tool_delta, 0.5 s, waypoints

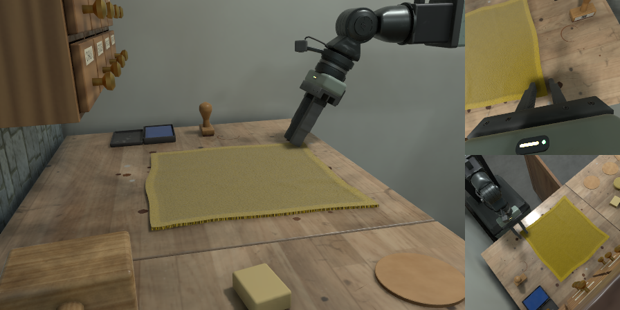R 124 252 845, -48 87 -8, -16 1 99, 32. Camera 1140, -1 32 95, 100 3 0

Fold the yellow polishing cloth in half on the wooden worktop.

R500495500499501499468
